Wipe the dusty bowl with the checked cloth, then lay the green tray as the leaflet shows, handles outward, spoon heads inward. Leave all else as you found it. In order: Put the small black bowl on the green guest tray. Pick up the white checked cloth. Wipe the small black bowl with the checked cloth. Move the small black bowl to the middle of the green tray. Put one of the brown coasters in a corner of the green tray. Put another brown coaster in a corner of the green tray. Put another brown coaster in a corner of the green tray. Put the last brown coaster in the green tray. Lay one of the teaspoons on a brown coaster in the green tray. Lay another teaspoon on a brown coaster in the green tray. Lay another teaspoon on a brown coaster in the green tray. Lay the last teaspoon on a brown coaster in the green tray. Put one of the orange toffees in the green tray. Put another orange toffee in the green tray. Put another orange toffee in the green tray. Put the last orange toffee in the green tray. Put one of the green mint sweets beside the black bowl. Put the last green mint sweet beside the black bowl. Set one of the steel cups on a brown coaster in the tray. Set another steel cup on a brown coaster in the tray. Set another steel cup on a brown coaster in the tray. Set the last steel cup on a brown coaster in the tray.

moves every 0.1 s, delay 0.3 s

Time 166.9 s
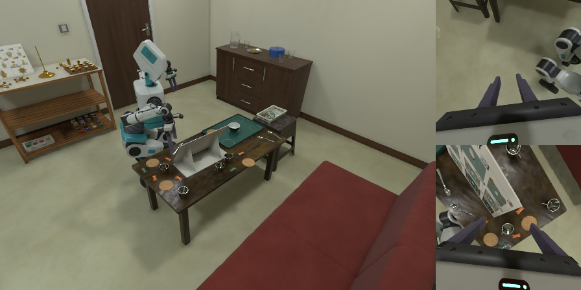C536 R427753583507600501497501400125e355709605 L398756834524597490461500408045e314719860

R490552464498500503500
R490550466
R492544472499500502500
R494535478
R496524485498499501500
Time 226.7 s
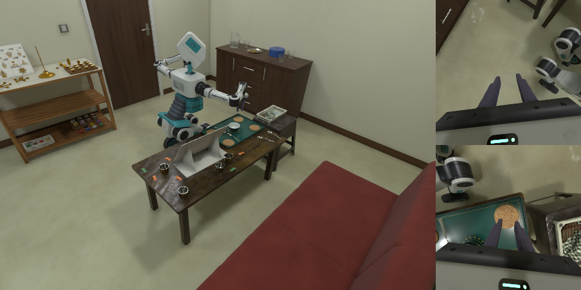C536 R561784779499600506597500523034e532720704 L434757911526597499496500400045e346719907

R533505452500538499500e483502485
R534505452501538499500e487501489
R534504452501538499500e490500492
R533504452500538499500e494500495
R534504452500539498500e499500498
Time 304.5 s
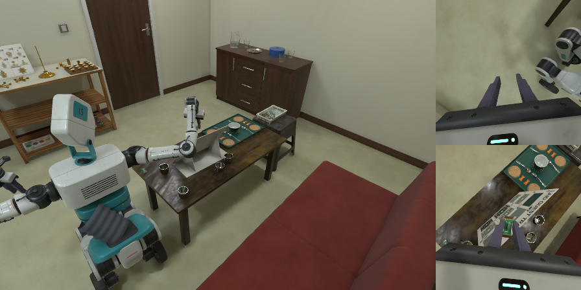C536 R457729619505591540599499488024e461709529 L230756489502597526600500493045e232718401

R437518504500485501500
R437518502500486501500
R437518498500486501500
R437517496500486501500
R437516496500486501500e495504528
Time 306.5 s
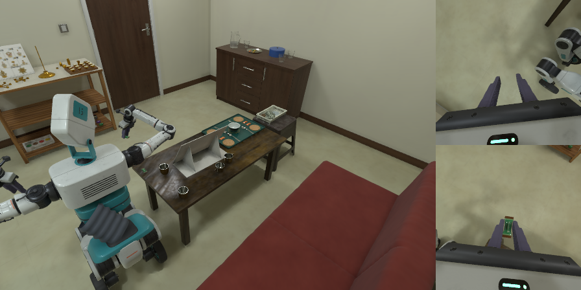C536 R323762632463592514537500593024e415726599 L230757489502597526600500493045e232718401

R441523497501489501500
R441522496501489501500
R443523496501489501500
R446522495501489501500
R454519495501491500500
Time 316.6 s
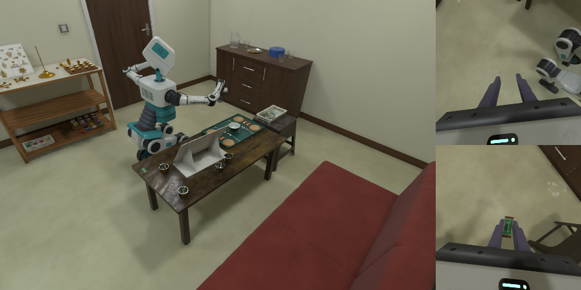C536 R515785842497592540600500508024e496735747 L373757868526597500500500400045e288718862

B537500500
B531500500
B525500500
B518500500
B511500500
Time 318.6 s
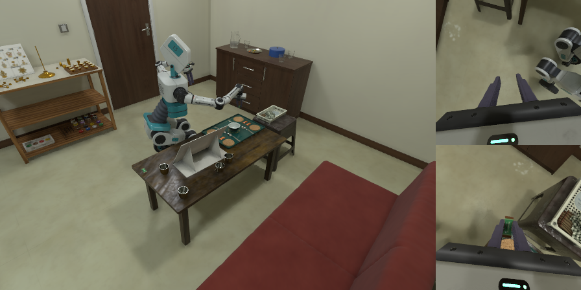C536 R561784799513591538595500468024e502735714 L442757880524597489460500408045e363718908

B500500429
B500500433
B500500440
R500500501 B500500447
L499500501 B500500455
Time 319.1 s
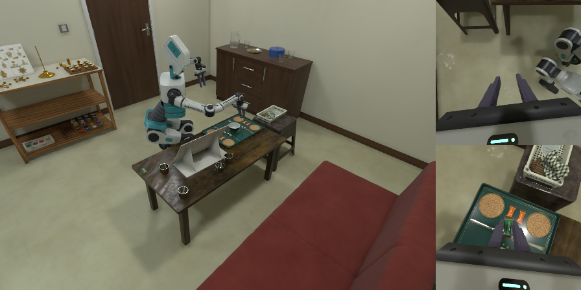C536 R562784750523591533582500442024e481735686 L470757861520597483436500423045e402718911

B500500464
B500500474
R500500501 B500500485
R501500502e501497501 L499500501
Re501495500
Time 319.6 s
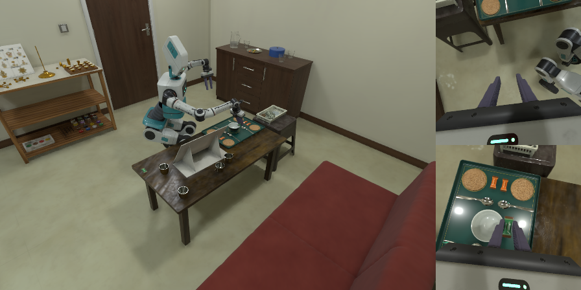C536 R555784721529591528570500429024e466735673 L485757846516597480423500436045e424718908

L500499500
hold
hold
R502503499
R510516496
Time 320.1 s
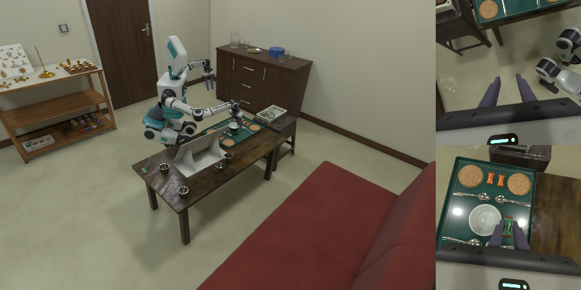C536 R555784719529591528569500428024e466734673 L486756845516597480422500437045e425718908

R518530493
R519536493
R515534494500501499500
R509530496
R505523498
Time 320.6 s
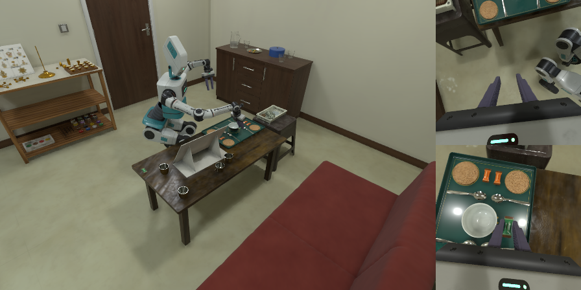C536 R561795716528592528569501428024e468737680 L486756845516597480422500437045e425718908

R502513500
R500504499500500500510
R500500499500500500507
hold
hold
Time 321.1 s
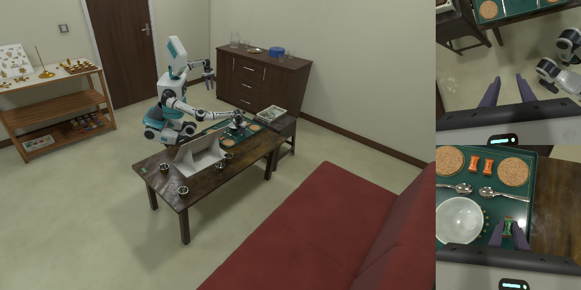C536 R563806715529591528569500427024e469741684 L486756845516597480422500437045e425718908

hold
hold
hold
hold
R499483500
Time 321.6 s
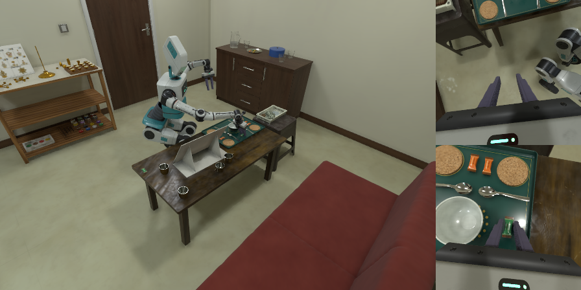C536 R563806715529591528569500427031e469741684 L486756845516597480422500437045e425718908

R497467499
R487464493499503500500
R475472487499506501517e484493463
R462480481499509502500e475496455
R451488477499511503500e467498452
R443494474499513504500
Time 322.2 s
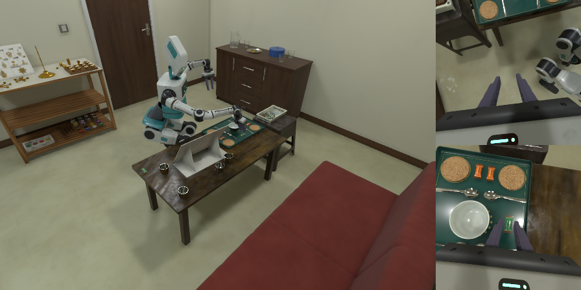C536 R555790711531592525564499423033e465737673 L486757845516597480422500437045e425718908

R441494473499513504500
R441494472499513504500
R441493470499512505500
R443491467499512505500
R444490465499512505500
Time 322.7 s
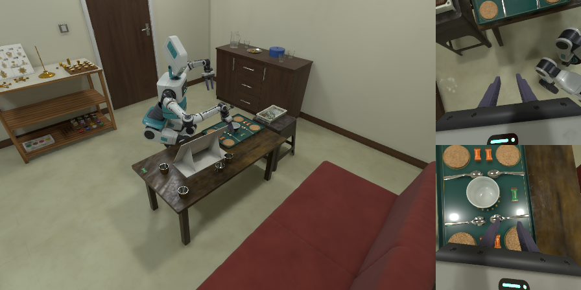C536 R524786697532594514543499410048e443735649 L486757845516597479422500437045e425718908

R446489464499511504500
R446489464500511504500
R445488465500511505500
R445487465500511505500
R444488466500511504500
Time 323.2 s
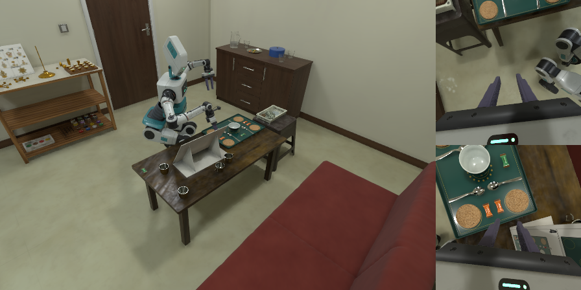C536 R494779678529596506522500402048e414727636 L486757845516597479422500437045e425718908

R444488467500511504500e434475504
R444489467500511504500
R444490467500512504500
R445494465500512504500
R448499462500511504500e447487528
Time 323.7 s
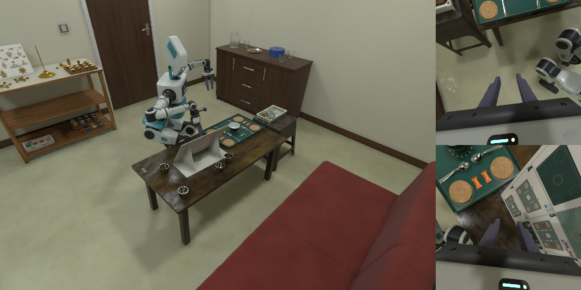C536 R466773662524597501503500400048e379713637 L486757845516597480422500437045e425718908

R451505459501512504500e455492528
R452509457501512504500e463494527
R452511456500512504500e470495525
R451512457500513504500
R451512458501513504500
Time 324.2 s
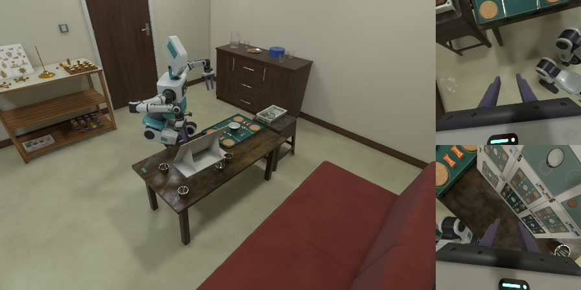C536 R437774641518598497480501402048e351706653 L486756845516597480422500437045e425718908

R451512458501513504500
R450512459500513504500
R450512460500513504500e492502509
R451513460501514504500e496505503
R452515459502515504500
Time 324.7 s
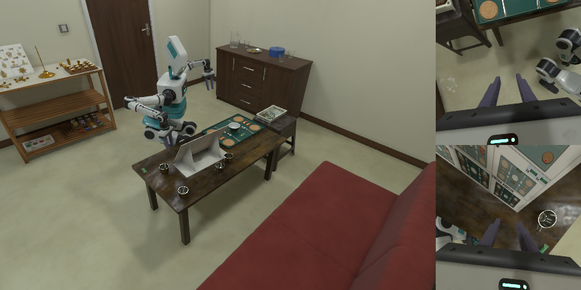C536 R409780618511599496457501410048e341705663 L486757845516597480422500437045e424718908

R453516459502516504500
R456516461501517504500
R463513466501515504500
R470511472501512503500
R480508481501509502500
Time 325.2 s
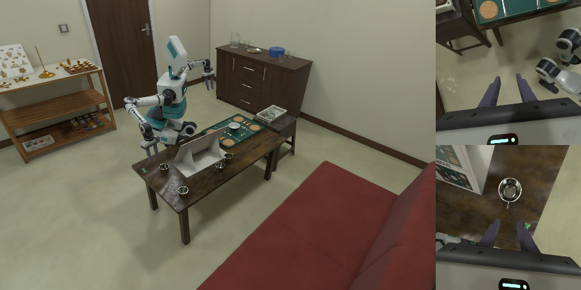C536 R380789595503600499430501428048e342708661 L486756845516597480422500437045e424718908

R489505489500506502500
R496502494
hold
hold
R500500500
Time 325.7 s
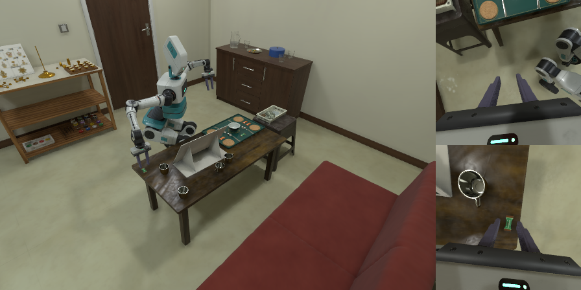C536 R372793588500600500422500437048e346710656 L486756845516597480422500437045e424718908

R499502501
R494516505
R489533509
R490536508
R495528504
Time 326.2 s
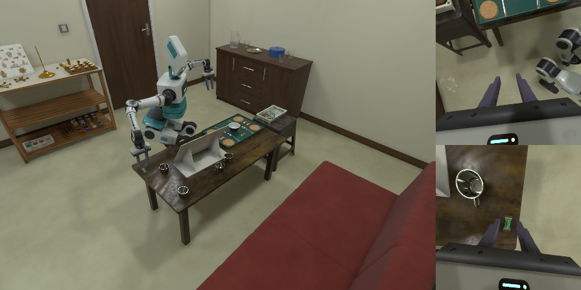C536 R371795588500600500422500437048e345711657 L486757845516597480422500437045e425718908

R498516502
hold
hold
R500499500500500500460
R500500500500500500460
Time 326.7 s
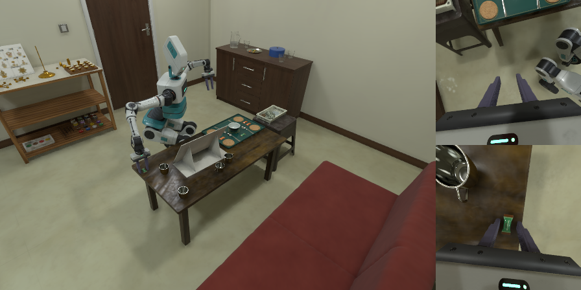C536 R368808591500600500422500437048e344716658 L486756845516597480422500437045e425718908

R500500500500500500460
hold
hold
R500500500500500500471
hold
hold
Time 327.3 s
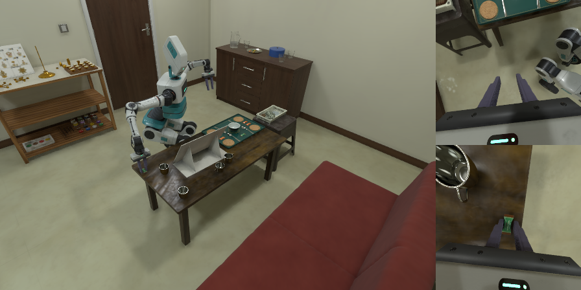C536 R368808591500600500422500437024e344716658 L486756845516597480422500437045e425718908

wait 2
R504489505
R511478512500498500500
R522480524500493500500
R533488535501489500500
R539493543501487500500e493492510
R543496547501486499500
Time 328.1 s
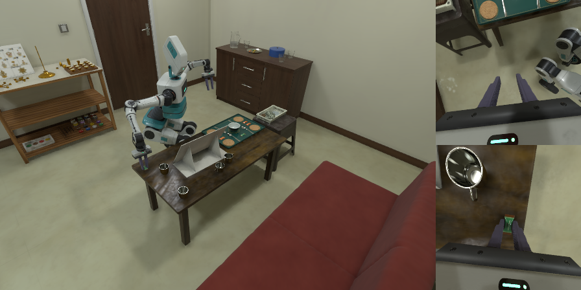C536 R373801597500600499425499433024e341711661 L486756845516597480422500437045e425718908

R545498548501486499500
R545498548501486500500
R545498548501486500500
R546498546501486499500e511502487
R549498542501486499500e518508479
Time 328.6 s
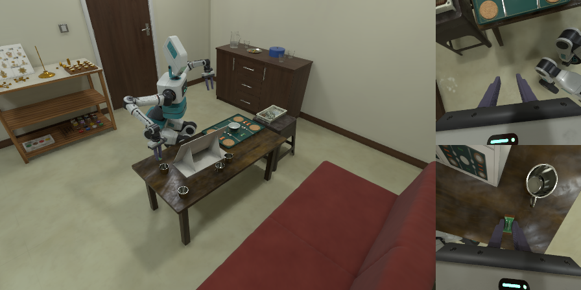C536 R397799621499600499445499416024e340706663 L486756845516597480422500437045e425718908

R553497537501486499500
R556498533501486500500
R557498531501486500500
R555498533500487500500
R553498537500488499500
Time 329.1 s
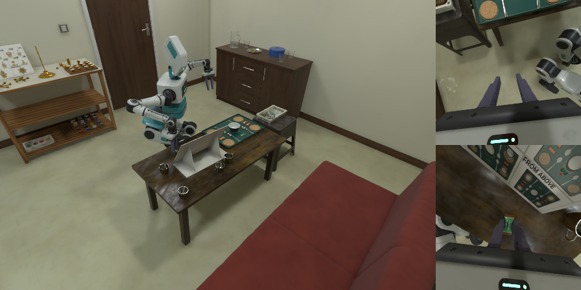C536 R425797643500600500469499405024e354708650 L486756845516597480422500437045e425718908

R549498542501488499500
R545498546501489499500
R540498551500489499500
R535498555500488500500
R530498557500487500500
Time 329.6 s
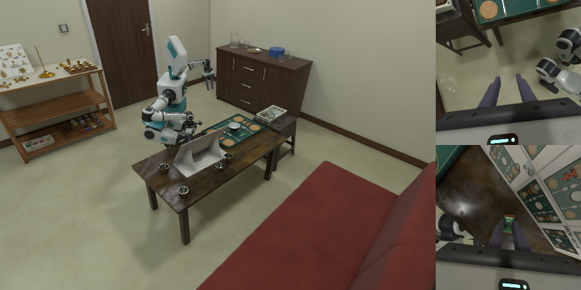C536 R454796664500600500493500400024e386718635 L486756845516597480422500437045e425718908

R527497559501487500500e567513510
R527497558501486499500e567509518
R531497555500485499500e565510524
R536498553501485500500
R541498551501486500500
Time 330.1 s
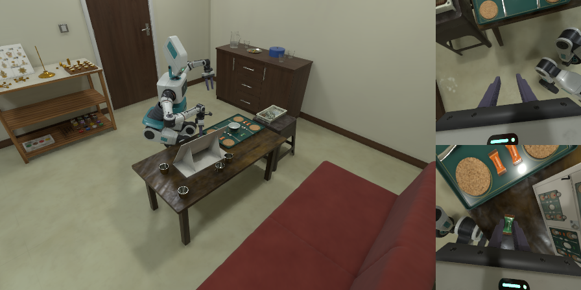C536 R473795698500600499520499402024e424727638 L486757845516597480422500437045e425719908

R543498549501486499500
R544497548501486499500
R545497548500487499500
R545498548500487499500
R545498547501486498500
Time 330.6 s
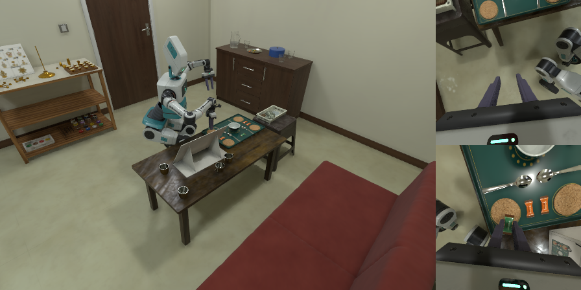C536 R497793726499600500546500411024e456731659 L486756845516597480422500437045e425718908

R543498544501487498500e524493549
R536498538501489498500
R529498530501491498500
R521500520500494499500
R513500511500496499500
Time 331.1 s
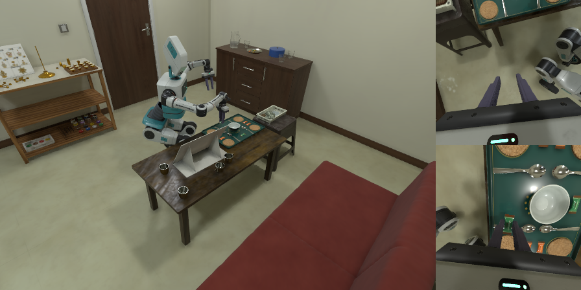C536 R519792749499600500565500424024e473729688 L486756845516597480422500437045e425718908

R506500504
hold
R501500500
hold
R501503500
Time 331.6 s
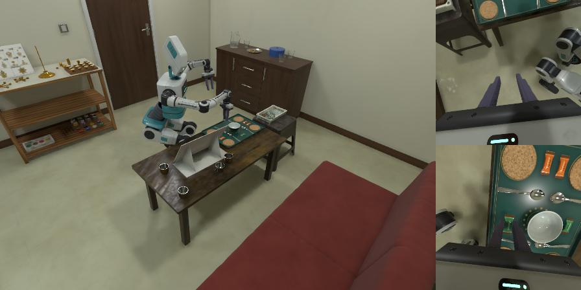C536 R523792754500600500569500427024e475728696 L486756845516597480422500437045e425718908

R501518499
R501534499
R500535500
R500526500
R500514500
R500505500500500500510
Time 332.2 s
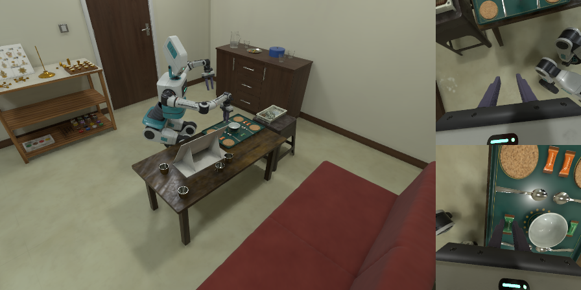C536 R524802754500600500569500427024e475734697 L486757845516597480422500437045e425718908

R500500500500500500507
R500500500
hold
hold
hold
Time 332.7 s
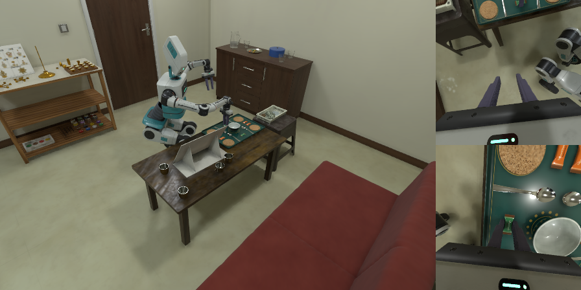C536 R524807754500600500569500427028e474736698 L486756845516597480422500437045e425718908

hold
hold
R499484500
R497468498500500500540e502481493
R490464491500503500540
R480470485500506500540
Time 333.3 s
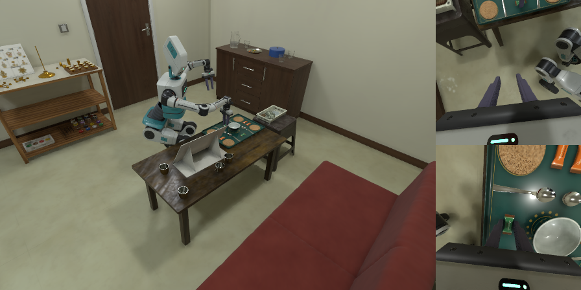C536 R524802754500600500569500427031e474735697 L486757845516597480422500437045e425718908

R468478476500509500540
R460485468500512501540
R461491459500512501538
R467494453500511502500
R475495446500510502500
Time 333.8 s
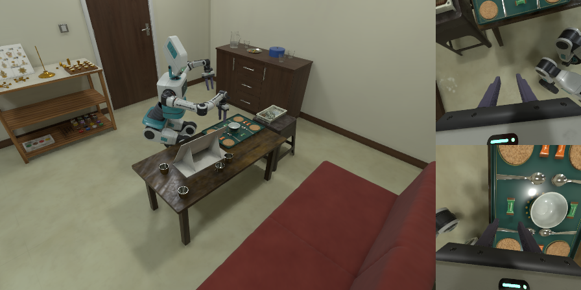C536 R508789741501600500556499417083e470729680 L486756845516597479422500437045e425718908

R481495442500510501500e465495454
R480495441500510501500e461493457
R477495441500509501500e456495460
R472495443500509501500e451496463
R468495446499509501500e448494467
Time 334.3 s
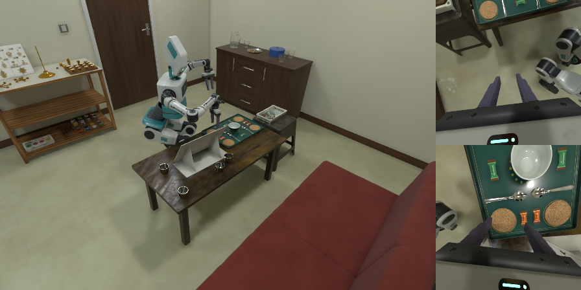C536 R495786711501600501540500408092e451727654 L486756845516596479422500437045e425718908

R466495448499508501500e444492471
R465495448500507501500
R465494448500507501500
R464494449499506501500
R462495450499506501500
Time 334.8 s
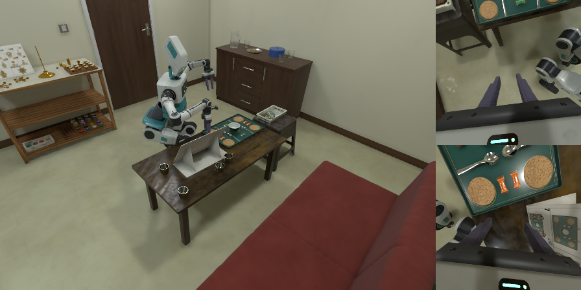C536 R478783685501600501526500404092e420724637 L486757845516597480422500437045e425718908

R461494451500506501500
R460494452500506501500
R459494453499506501500
R457494455499506501500e446493515
R455494457499506501500e451498518
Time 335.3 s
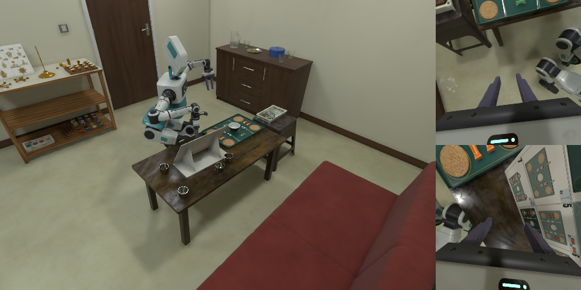C536 R454779655501600501514501401092e384718635 L486756845516597479422500437045e425718908

R454495458500506501500
R456496458500506501500
R461499455499506501500
R467504451499507500500
R475509447499507500500e496501503
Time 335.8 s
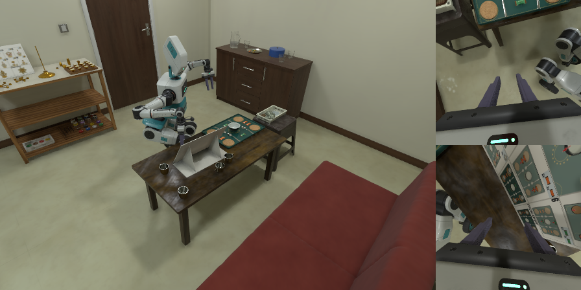C536 R429777631500600501502501400092e358715646 L486756845516597480422500437045e425718908

R481513443499507501500e505504496
R485515443499507501500e513503491
R487516446499507500500e515503490
R489514454499506500500
R491511463498505500500
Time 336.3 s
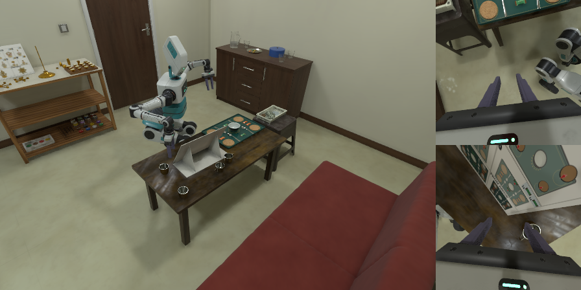C536 R416783602500600501489501401092e356715647 L486757845516597480422500437045e425718908

R494508475498504501500
R497505485
R500503494499501500500
hold
hold
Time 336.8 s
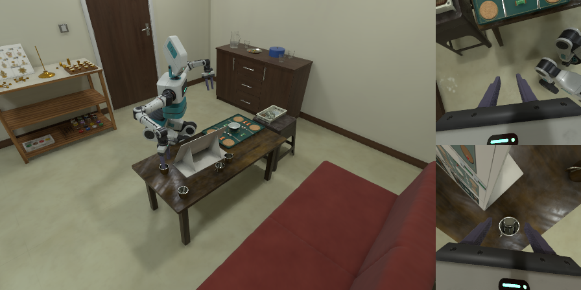C536 R412787587500600501482501402092e363716643 L486757845516597480422500437045e424718908

R500499499
hold
R499502500
R493513502500498501500
R487524503500496500500
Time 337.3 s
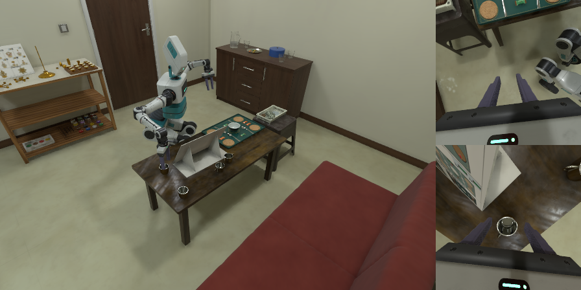C536 R412787587500600500482500402092e363716643 L486756845516597480422500437045e425718908

R488528502500497500500
R493527501
R498524500
R500519500
R500510500
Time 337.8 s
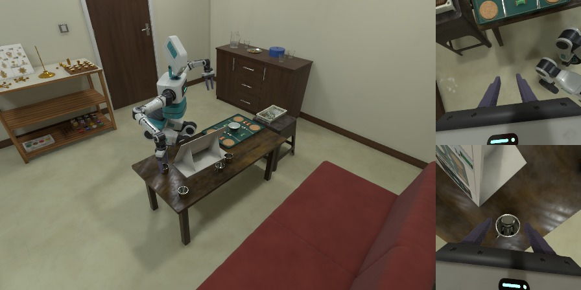C536 R407800588500600500485500401092e360717644 L486756845516597480422500437045e425718908

hold
R500500500
R500500500500500500460
R500500500500500500460
R500500500500500500460
R500500500500500500460
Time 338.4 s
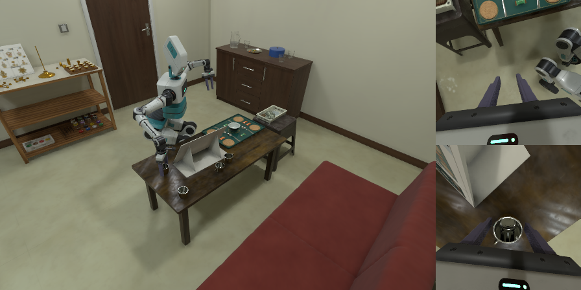C536 R407804588500600500485500401092e361718644 L486756845516597480422500437045e425718908

R500500500500500500490
R500500500500500500490
R500500500500500500490
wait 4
R500483501e496501502
R502465503500501500500
R505457512500506500500
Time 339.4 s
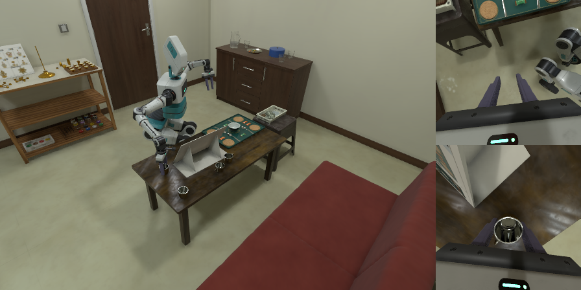C536 R407804588500600500485500401065e361718644 L486756845516597480422500437045e425718908

R510458523500512500500
R517461536501521500500
R523466546501528500500
R526469549501534500500e496497503
R526470549501537500500
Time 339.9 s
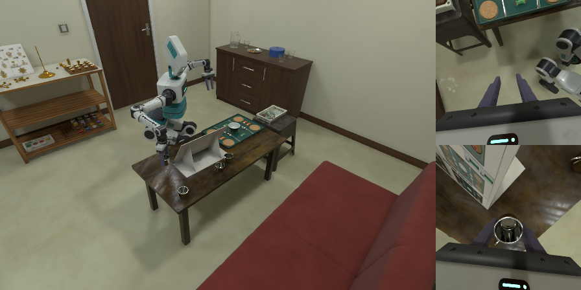C536 R413781600500600499461499408065e356714648 L486756845516597480422500437045e425718908

R526473546502539500500
R524475543502540499500
R523478539501540499500
R523481535501539500500e513490493
R523485531502539500500e517489492
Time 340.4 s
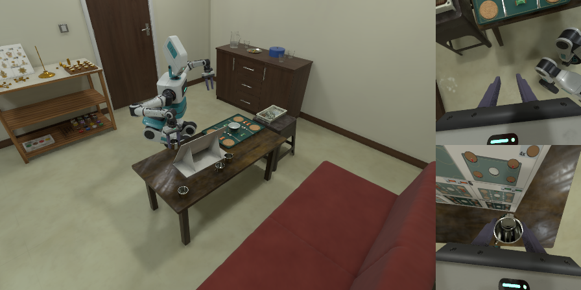C536 R426767622500600499414499450065e356712648 L486756845516597480422500437045e425718908

R523488527502540499500e519494491
R524491523501540499500e522500489
R525494519500540499500
R527498514500539500500
R529501510500537500500
